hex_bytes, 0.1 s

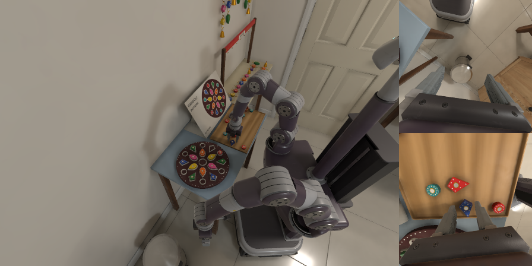R 175 987 782, 0 100 0, 93 0 -36, 44. L -16 896 210, 0 100 0, 2 0 -100, 94. Base. Camera 1030, -4 76 65, 100 5 0

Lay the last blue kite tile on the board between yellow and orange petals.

7FF7FD83E80080080088F800800800800800800000800800800
